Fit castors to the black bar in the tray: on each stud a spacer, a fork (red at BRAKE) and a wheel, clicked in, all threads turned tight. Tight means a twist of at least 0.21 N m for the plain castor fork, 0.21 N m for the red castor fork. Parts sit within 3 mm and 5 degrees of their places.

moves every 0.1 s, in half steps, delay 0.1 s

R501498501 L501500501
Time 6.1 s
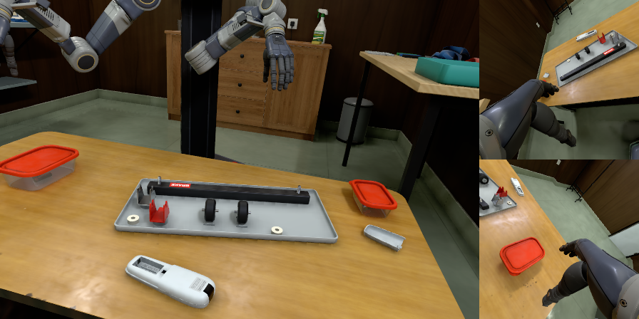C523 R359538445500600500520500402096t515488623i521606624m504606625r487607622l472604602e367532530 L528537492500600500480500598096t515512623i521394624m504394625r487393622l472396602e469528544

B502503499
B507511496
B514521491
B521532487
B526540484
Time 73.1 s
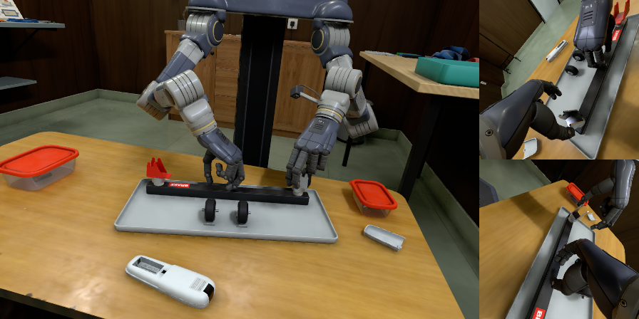C523 R497587420488599500599512492032t514523624i524570626m506570626r490541566l479539559e443556483 L545576411500600501558500582075t517500624i524410625m506410625r490460566l479461560e600558486

Ri501514502 L470500468t497496500
Rm500503500 L459500479t500495500
L455500498e484490485
Rm500502500 L456500513t503496500e489498494
Ri502515501 L466502529t504497501e492508506
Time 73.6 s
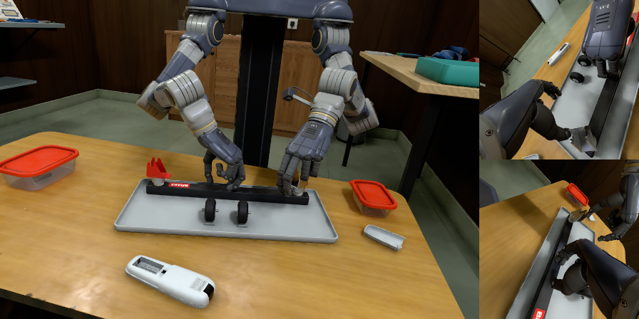C523 R497587420488599501599512492033t514523624i523569626m506572626r490541566l479539559e443556483 L536576405500600500558500582071t511496624i524410625m506410625r490460566l479461560e596555481

L479502541t504498501e499516516
Rm500499500 L498500545t505500501
L513502544
L530502532t503503500
Rm500499500 L540500519t501504499
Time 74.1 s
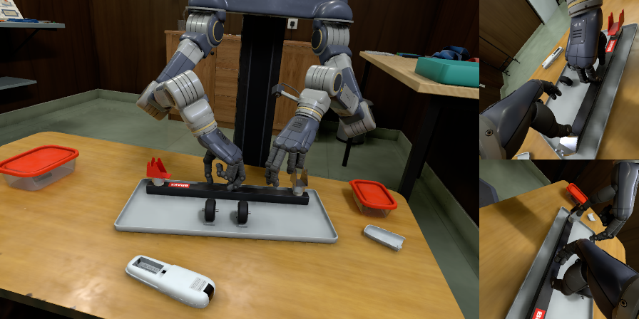C523 R497587420488599500599512492033t514523624i524570625m506572625r490541566l479539559e443556483 L534576416500600500558500582067t517492625i524410625m506410625r490460566l479461560e598560487

Rm500499500 L545500502t500504499
Rm500499500 L544500487t498504499
Rm500499500 L535500470t496504500
L521500459t495502500
L502500455t495500500
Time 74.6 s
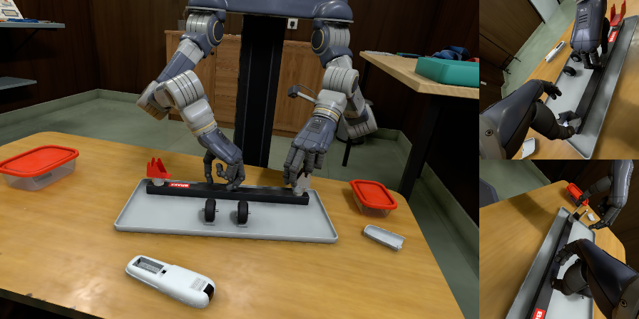C523 R497587420488599500599512492032t514523624i524570625m506570625r490541566l479539559e443556483 L544576413500600501558500582074t518499624i524410625m506410625r490460566l479461560e601559488

L485500458t496497500
L470500468t498496500
Ri502515501 L459502482t500495500
L453500499t501495501
L456500516t503496501
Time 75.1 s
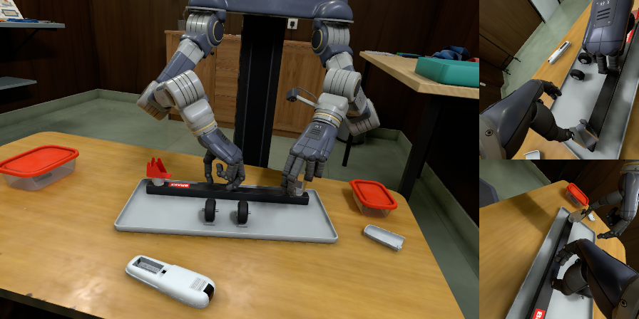C523 R497587420488599501599512492032t514523624i524570625m506570625r490541566l479539559e443556483 L538576405500600501558499582073t511498624i524410625m506410625r490460566l479461560e596555481

L468500530t504497501
Ri501515502 L482502541e503514514
L498502545t505499500e512518523
L513502544t505500500e514520528
L530500532t504502500
